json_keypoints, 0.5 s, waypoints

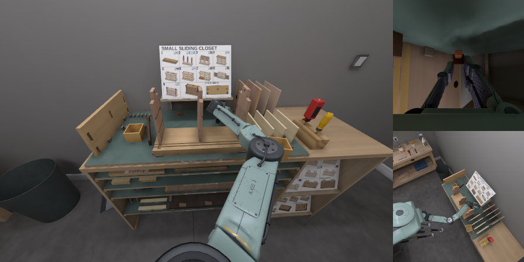R 1030 -260 70, 70 -51 -49, 59 81 0, 21. Base. Camera 243 -5 509, 80 -4 -60, -6 -100 0
{"arm": {"points": [945.6, -198.9, 129.5, 1017.9, -276.7, 70.2, 1042.0, -243.7, 70.2]}, "base": [0.0, 0.0, 0.000]}

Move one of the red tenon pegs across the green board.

{"arm": {"points": [779.6, -161.7, 232.3, 869.3, -188.5, 156.5, 873.5, -169.0, 157.3]}}
